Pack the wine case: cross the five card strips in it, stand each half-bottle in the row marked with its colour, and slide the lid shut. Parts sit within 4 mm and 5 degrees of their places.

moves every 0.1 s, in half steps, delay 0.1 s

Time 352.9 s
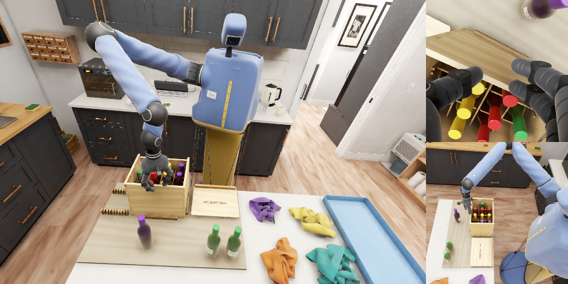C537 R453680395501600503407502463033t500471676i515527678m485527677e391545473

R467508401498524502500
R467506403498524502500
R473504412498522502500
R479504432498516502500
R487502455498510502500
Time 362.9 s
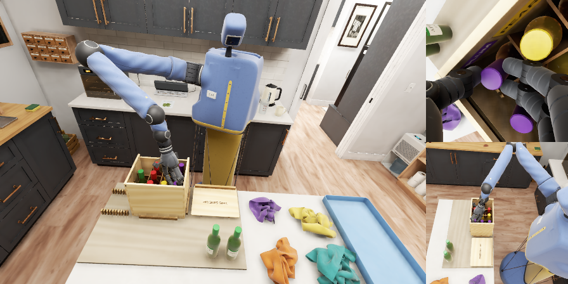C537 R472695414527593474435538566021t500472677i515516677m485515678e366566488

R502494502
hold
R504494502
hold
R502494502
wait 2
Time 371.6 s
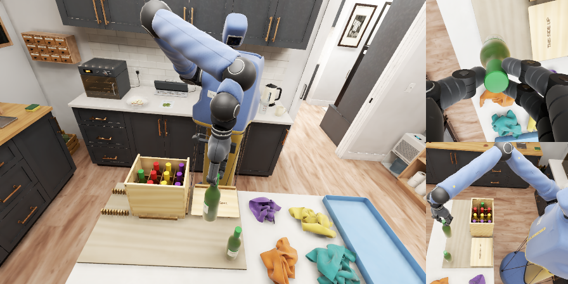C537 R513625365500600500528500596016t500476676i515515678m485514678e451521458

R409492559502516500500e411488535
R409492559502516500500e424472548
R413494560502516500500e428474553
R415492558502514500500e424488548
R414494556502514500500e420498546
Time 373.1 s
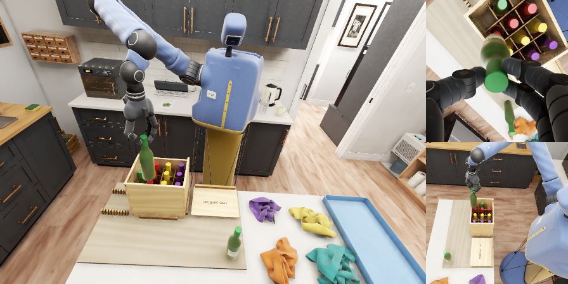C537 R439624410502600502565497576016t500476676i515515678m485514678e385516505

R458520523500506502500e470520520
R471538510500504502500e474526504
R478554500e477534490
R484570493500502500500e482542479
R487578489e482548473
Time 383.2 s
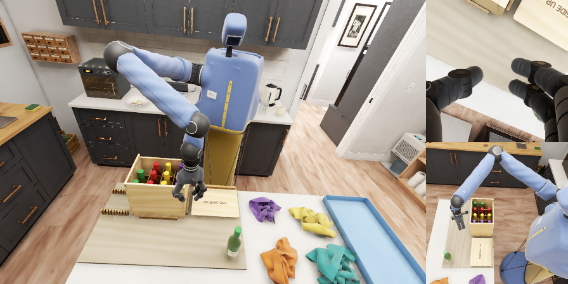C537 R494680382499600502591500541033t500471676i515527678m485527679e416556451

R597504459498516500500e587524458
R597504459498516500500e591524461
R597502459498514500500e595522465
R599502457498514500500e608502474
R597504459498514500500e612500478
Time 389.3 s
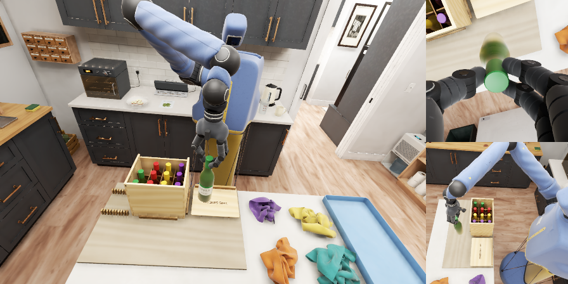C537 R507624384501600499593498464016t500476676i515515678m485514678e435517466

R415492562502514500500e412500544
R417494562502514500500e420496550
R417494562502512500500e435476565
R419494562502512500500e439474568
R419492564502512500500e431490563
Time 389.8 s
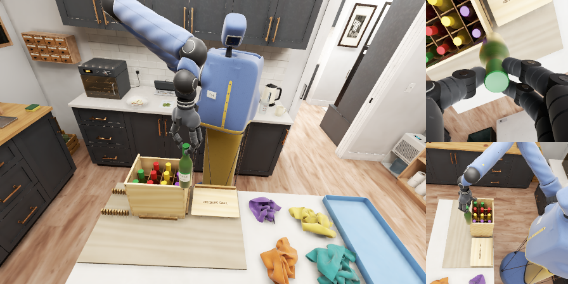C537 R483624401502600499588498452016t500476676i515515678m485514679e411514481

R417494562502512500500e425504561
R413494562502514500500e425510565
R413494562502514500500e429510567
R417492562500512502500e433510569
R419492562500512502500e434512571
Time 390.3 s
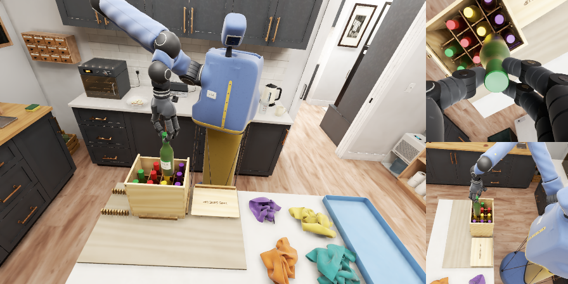C537 R459624418503600499581497442016t500476676i515515678m485514679e390514501

R419494562502514500500e436516573
R419494560502514500500e440518574
R421496560502512500500e442522574
R430498555502510502500e451522566
R440508546502508502500t500528488i500475488m500475488e458524553
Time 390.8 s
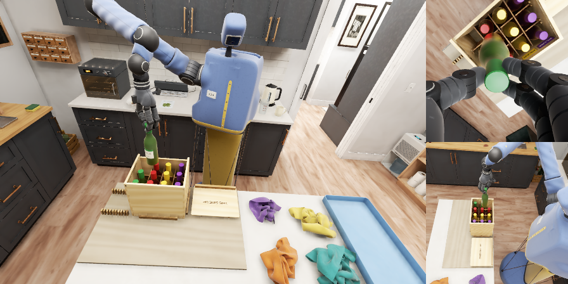C537 R437625435503600499574497433016t500476675i515515678m485514679e373518522

R457520535502506502500e465526537
R470538526500504502500e470530522
R478554520e471536510
R485570517500502500500e470544500
R487578517e472548496
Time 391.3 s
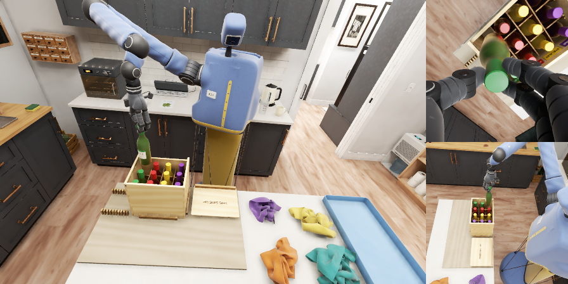C537 R426636443502600499571498430016t500476676i515515678m485514679e363526531

R491566515e478540496
R497544512e484530497
R502516506e490516501
hold
R504492502
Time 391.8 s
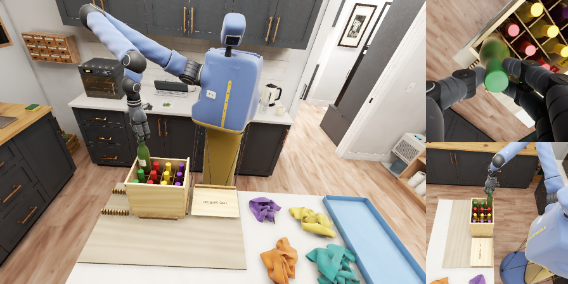C537 R424650445502600499571498429016t500476676i515515678m485514679e359534530

hold
hold
hold
R506492500
hold
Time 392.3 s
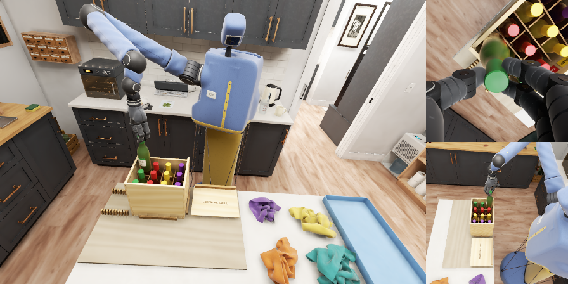C537 R424650445502600499571497429016t500476676i515515678m485514679e358534530

R506492500
hold
hold
hold
R502498502
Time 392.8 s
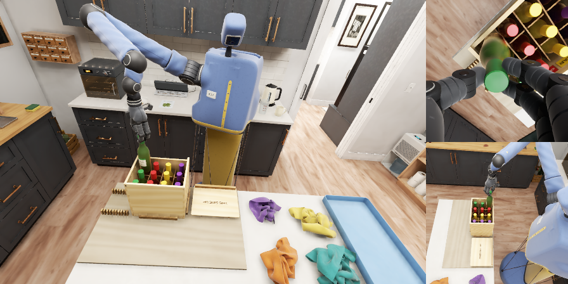C537 R424650445502600499571497429016t500476676i515515678m485514679e359534530

R500502504
R498504504498500502500
R498502504
R500502504
R504504502
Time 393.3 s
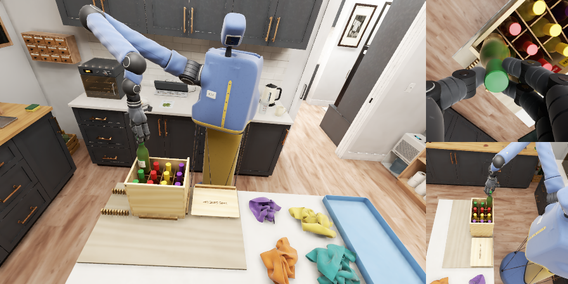C537 R423652445502600498571497429016t500476676i515515678m485514679e358535530

R504504500
R504504500
R504504502
R504504502
hold
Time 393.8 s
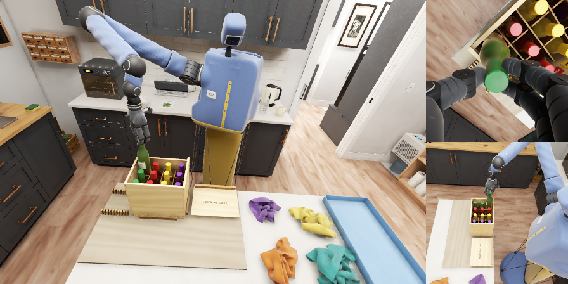C537 R423655445502600498571497429016t500476676i515515678m485514679e357537529

hold
hold
hold
hold
R504492502
hold
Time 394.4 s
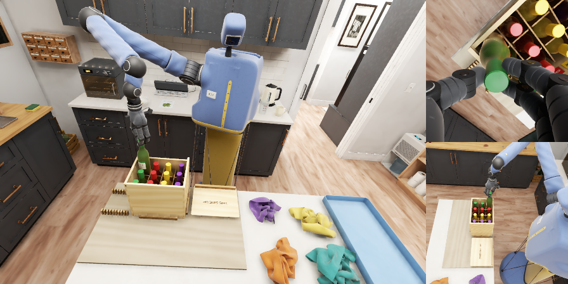C537 R423656445502600498571497429016t500476676i515515678m485514679e357537529

hold
R504522502498500500500e492516497
R504552502t500523490i500478489m500478489e491530485
R502572502502500502500t500520492i500481491m500480491e494536467
R504580500506500504500t500518494i500482492m500482492e504534450
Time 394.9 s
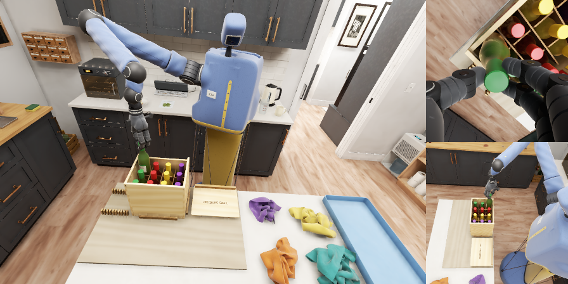C537 R423664446502600498571497429016t500476676i515515678m485514678e356540527

R506568498509500511500t500516495i500484493m500484493e519520433
R508550499513500515500i500485493m500485493e534508420
R510532499515500517500t500516494i500486494m500486494e542498421
R508528499517500517500t500515495i500487495m500487495e548498419
R506526498517500517500i500488495m500488495e550502420
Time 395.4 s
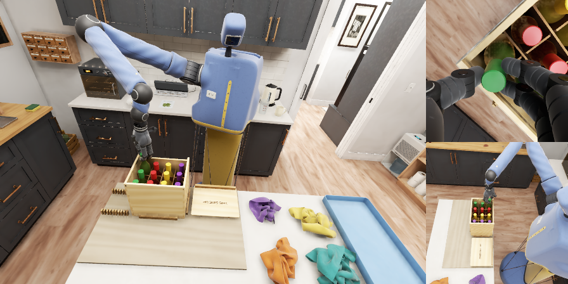C537 R424680445491599509570513430017t500474677i515514677m485513678e363543508

R506526498517500517500i500489495m500489495e550506420
R506528498517500517500m500490496e556508418
R506530498517500517500e558512420
R506530500515500515500i500490496e549518432
R504530502511500513500e538522443
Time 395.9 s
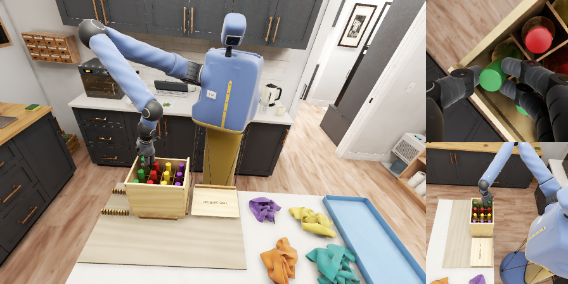C537 R425690444478595523567532434019t500472678i515514677m485513678e377545487

R502530502507500509500e530526454
R502528502506500506500e523524464
R502514504e518516475
R504504504504500504500
hold
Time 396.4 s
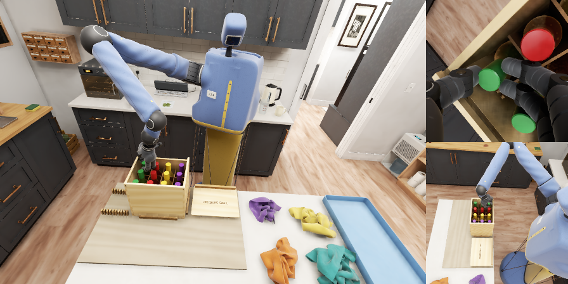C537 R425696445474593527566537435020t500471678i515515677m485513678e382549478

Rt500518493i500490497m500490497
R502494500500500500500
hold
hold
hold
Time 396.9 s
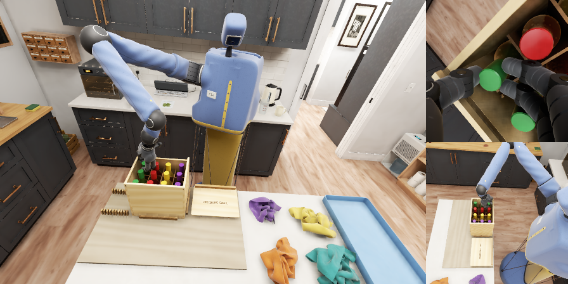C537 R425695444475593526566536434020t500472678i515515677m485514678e381549479

hold
R504494500500500500500
hold
hold
hold
R504494500500500500500
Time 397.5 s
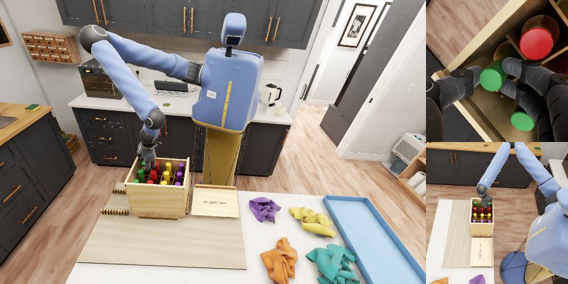C537 R425695444476594525567535434020t500472677i515516678m485514678e380549480

hold
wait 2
R502498502t500515495i500490497m500490497
Rt500506498i500496499m500496499
Rt500499500i500501500m500501500
Rt500498500i500502500m500502500
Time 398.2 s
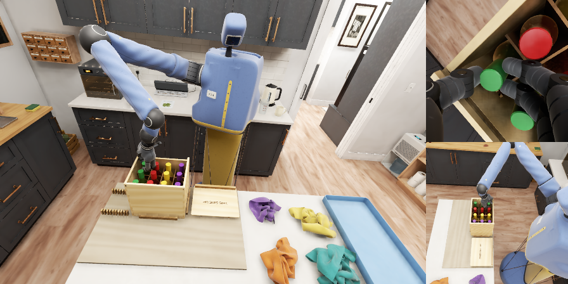C537 R425695444476594524567534434020t500472677i515516678m485514679e380549481

Rt500498500i500504500m500504500
hold
hold
Rt500500499
Rt500500499
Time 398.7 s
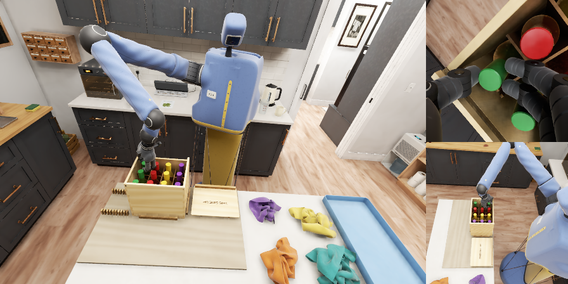C537 R425695444476594525567535434027t500469678i515519678m485518679e380549480

hold
R504496502
R506484500506500506500
R508468499
R512448495498498500500
R508434497491500491500
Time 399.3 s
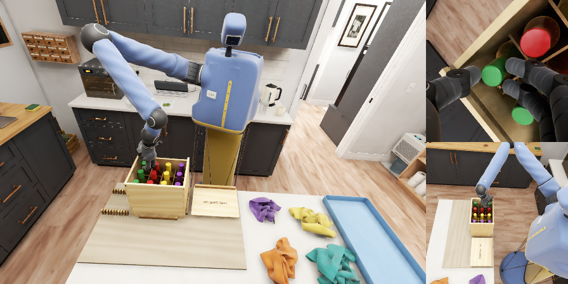C537 R425691444473593527566538435028t500469677i515520678m485518679e383547479

R502430502485500483500t500502500i500503500m500505500e448466582
R498432504480500478500t500504500i500504500m500506500
R498434506476500476500t500506500
R500440504478500476500
R502450502482500479500
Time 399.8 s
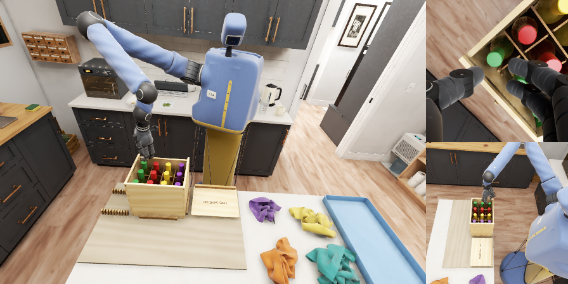C537 R426674443490599510571514431027t500474677i515523678m485524679e369539502

R504464500487500485500m500500499
R504480500e475506540
R504492500498500498500e491502515
Re495502508
hold
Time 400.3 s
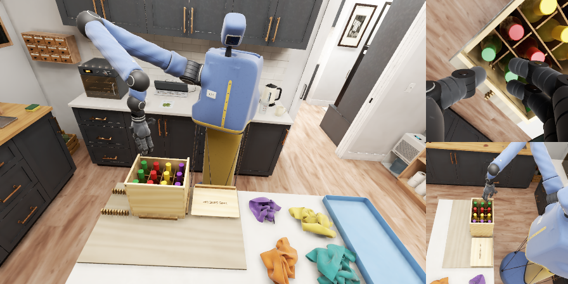C537 R426668443499600502571502430026t500475677i515523678m485524678e360540517

hold
B498503494
B493510481
B488518465
B484525451
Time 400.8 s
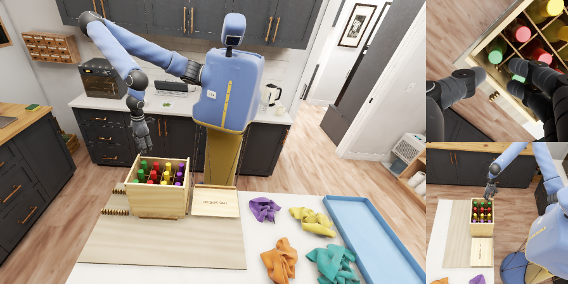C537 R423668448499600502568502427026t500475677i515523678m485524678e361540522

B481530441
B478535433
B477537429
B477536429
B479532436
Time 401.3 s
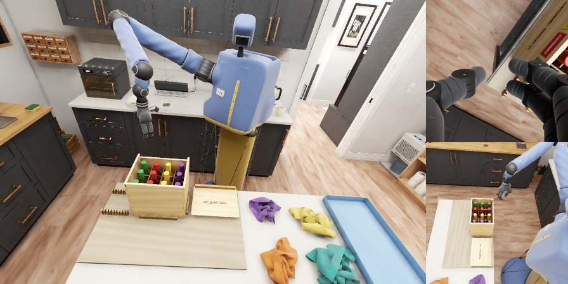C537 R420668481500600502550502413026t500475677i515523678m485524678e375540566

B482528445
B486522457
B490514471
B495507487
hold
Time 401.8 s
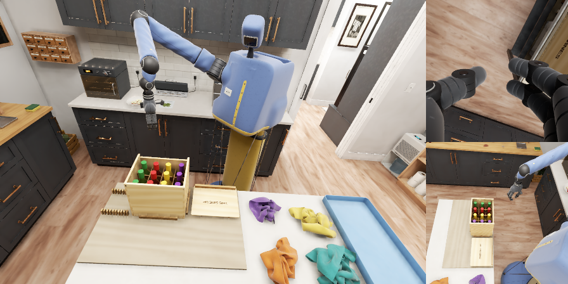C537 R422668504500600502535502406026t500475677i515523678m485524678e393541598

hold
hold
hold
hold
hold
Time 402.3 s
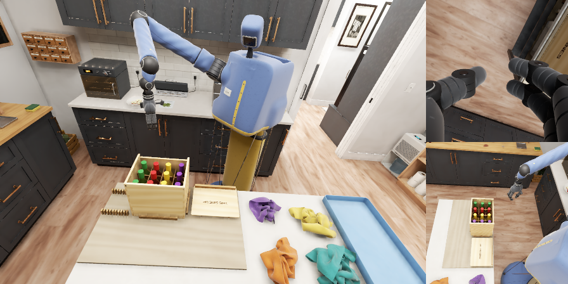C537 R421668504500600502535502406026t500475677i515523678m485524678e394540599

hold
hold
R519498493500490500500t500499500i500501500m500501500
R537498485500480500500
R554500478500472500500
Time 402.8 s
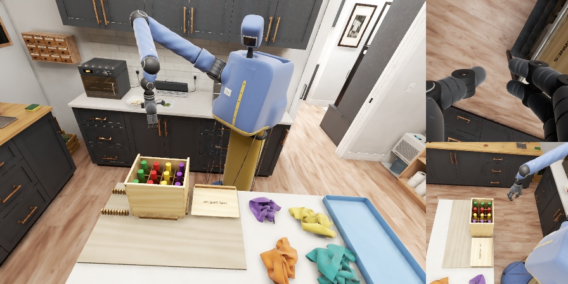C537 R424668503500600502540502408027t500475677i515524678m485524678e394540598

R564502473500468500500e507490454
R566500471500464500500e510488449
R566500471500464500500e508490450
R566502473498464498500e510496451
R566502473498464498500
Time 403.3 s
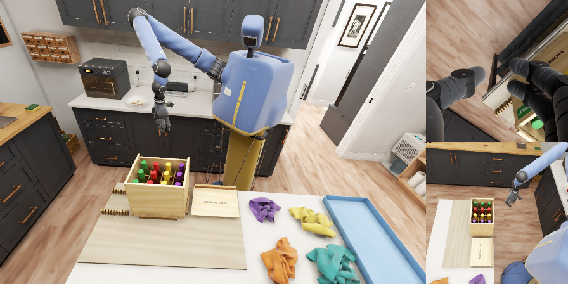C537 R440669495499600502566502425028t500474677i515524678m485525678e396536583

R566502473500462500500
R568502473500462500500
R569502469500464498500e516494445
R568500471500464498500e518492445
R568500471498464498500e520494445
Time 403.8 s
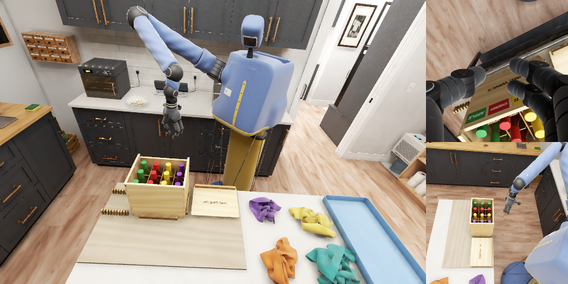C537 R457670487500600502588501452028t500474677i515524678m485525678e401534566

R568502473498462500500
R566502473500464500500
R568502471500462498500
R568502471500462498500e526500444
R566502473500464500500e530496444
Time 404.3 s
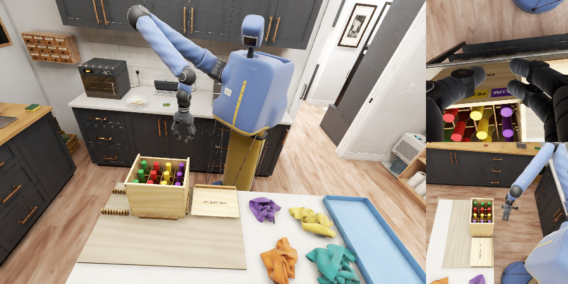C537 R475671479500600501599500486028t500474677i515524678m485525678e409531548

R568500471498464500500e532498444
R568502471498462498500e532500446
R566502471500464498500
R568502471500464500500
R568502471500464500500
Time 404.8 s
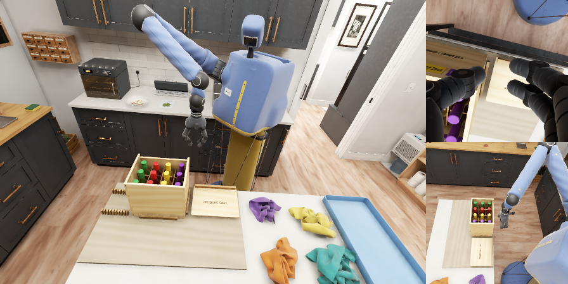C537 R492672471500600501598500521028t500474677i515524678m485525678e419529531

R568502473500462500500e540500447
R568502473500462498500e542498451
R566502473498464498500
R566504473498464500500
R562506473500464500500
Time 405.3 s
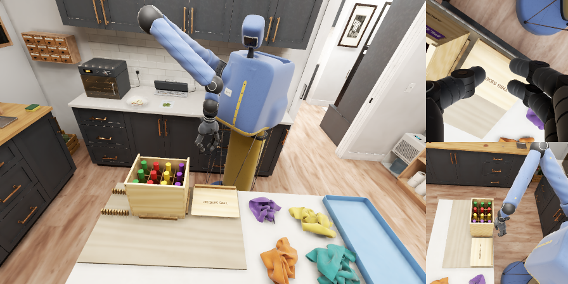C537 R510673464500600501585500553028t500474677i515524678m485525678e432529516

R558512474500462500500
R552518480500462500500e539508459
R543528483500464500500e535512461
R537534485500464498500e527520464
R527544490498464498500
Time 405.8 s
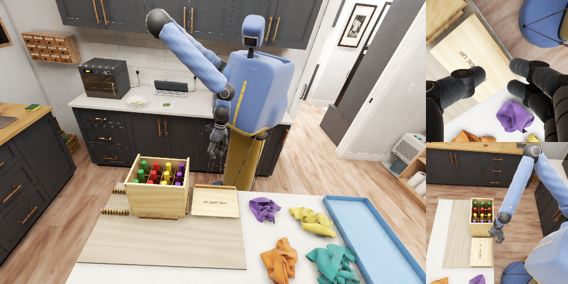C537 R523679457500600502561499579028t500474677i515524678m485525678e444530503

R517552493498464500500
R510560497500462500500
R506564498500462500500
R502568502498464500500e508540471
R504568502498464500500e510540471
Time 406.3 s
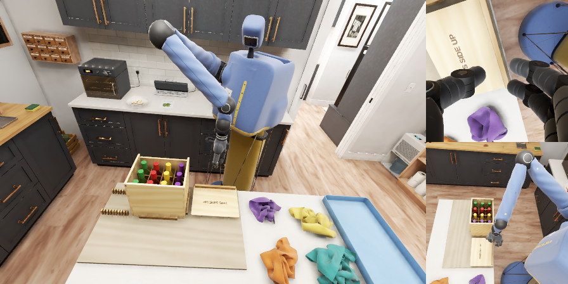C537 R526695456500600502530498595028t500474677i515524678m485525678e449540493

R502566502498464500500e508542473
R502568502500466500500e506548472
R500576500500476500500e506556470
R502588500500484500500
R504592500498492500500
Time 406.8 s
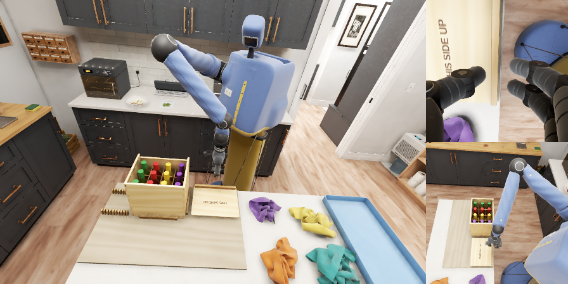C537 R526715456500600502502498600028t500474677i515524678m485525678e452552485

R502588500
R502570504e487578483
R502548502e472578494
R500524502e478548500
Re490520501
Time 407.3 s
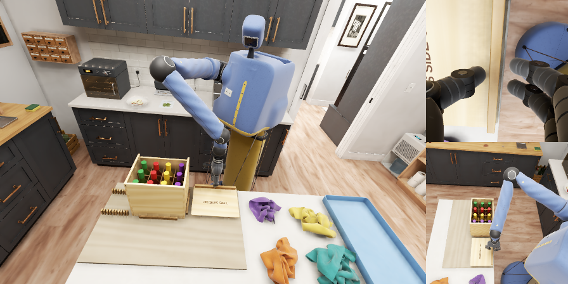C537 R526734457501600501500499600028t500474677i515524678m485525678e450573479

hold
hold
hold
hold
hold
R500500502
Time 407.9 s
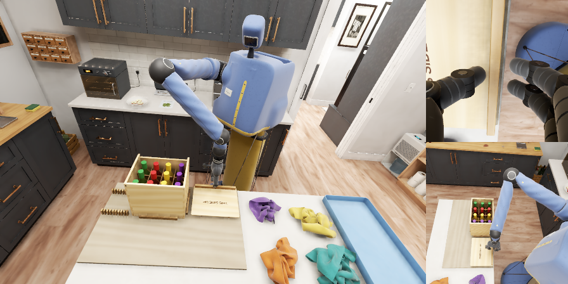C537 R526735457500600501500499600028t500474677i515524678m485525678e449575479

hold
R502498500
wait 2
R504500500
R506504498e496518500
R510506499e492526499
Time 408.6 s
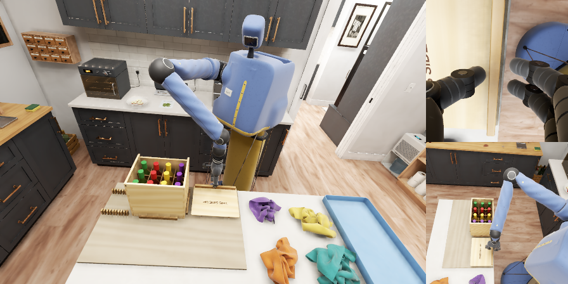C537 R526735457500600501500499600028t500474677i515524678m485525678e449575479

R512506499e492528499
R512504499e492528499
R510506499e494530500
R508506499e490526501
R504510500e492528501
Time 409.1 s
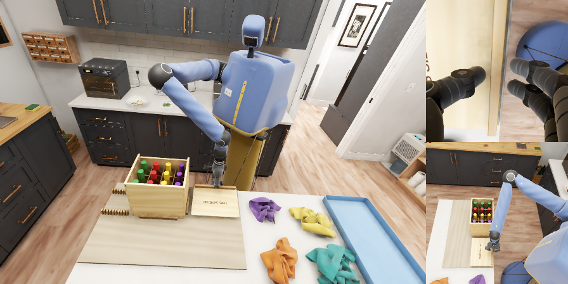C537 R528737456500600501500499600028t500474677i515524678m485525678e447581479

R502510500e488526503
R502510500e490528503
R502508500500500502500e492526501
R502510500e492524501
R502510500e490522503
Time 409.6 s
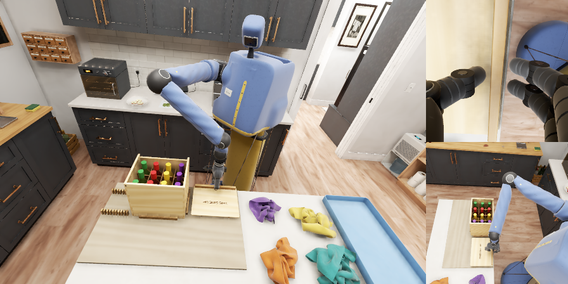C537 R528740456500600501500499600028t500474677i515524678m485525678e445588479

R502510502e492524503
R502510502
R502510500
R504510500t500503500i500498500m500498500
R502498502t500504500i500495500m500496500
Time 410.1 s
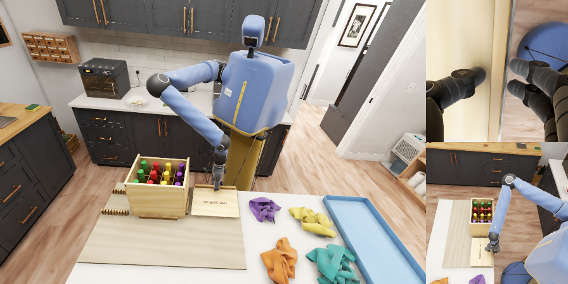C537 R528743456500600501500499600027t500475676i515524678m485525678e444593479

hold
Rt500504500i500495500m500496500
R504498500t500504500i500495500m500496500
Rt500504500i500495500m500496500
Rt500504500i500495500m500496500
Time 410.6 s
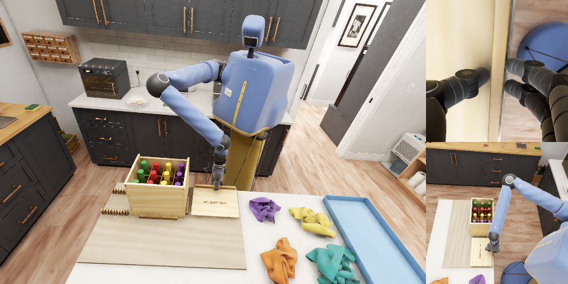C537 R528743456500600501500499600016t500480676i515518678m485520678e444593479

Rt500499500i500501500m500496500
Rt500503499i500497499m500498500
Rt500515494i500488495m500490496
Rt500526488i500479491m500482492
Rt500530484i500475488m500478489
Ri500476489
Ri500475489m500477490
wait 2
R502474502
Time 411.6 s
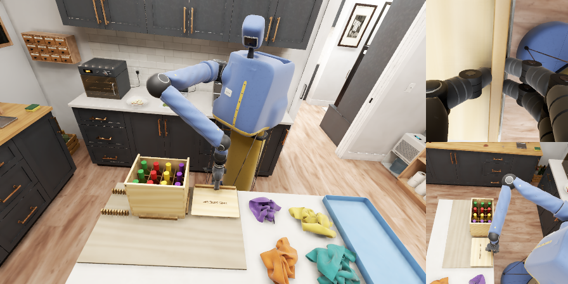C537 R528743456500600501500499600009t500484676i515516678m485516677e444593479

R502448502
R502434502
R504426504
R502410506e484434521
R501400508e486424525
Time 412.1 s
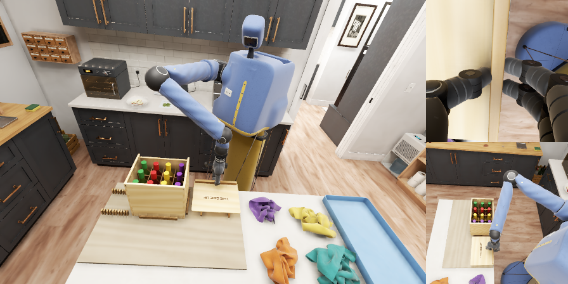C537 R528730456500600501500499600009t500484676i515516678m485516677e443583481

R503396512e486420529
R503396514e483422533
R503394512500500498500e485422537
R505394510
R503394510
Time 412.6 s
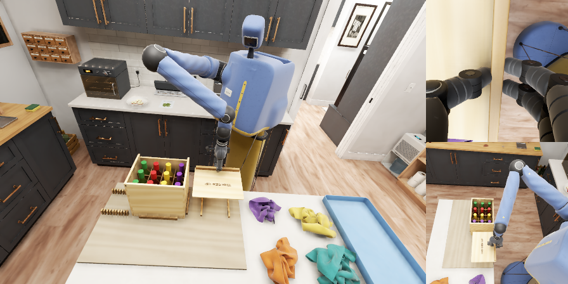C537 R528702459500600501500499600009t500484676i515515678m485516677e440562489

R503396512
R503398512e493428544
R503404510e495434544
R503426508e493452536
R502450504
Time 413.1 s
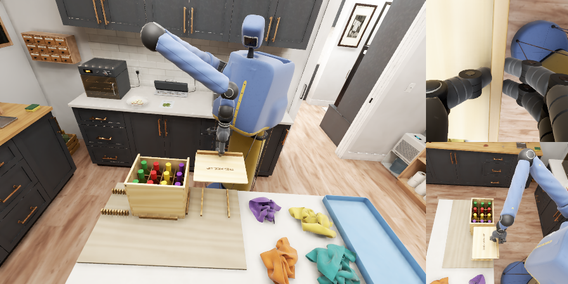C537 R528675462500600501500499600009t500484676i515515678m485516677e438542500

R504474500
R504490498
hold
hold
hold
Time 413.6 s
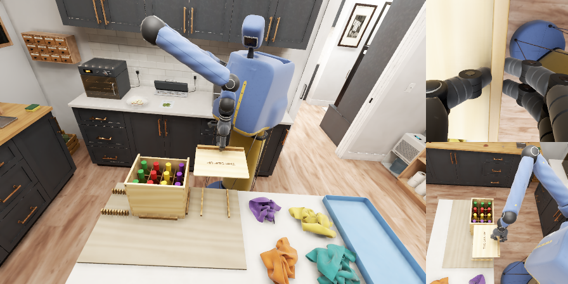C537 R528669463500600501500499600009t500484676i515515678m485516677e438537503

hold
R504498500
hold
R504498500
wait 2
R483490513502500500500
R460484525508500501500
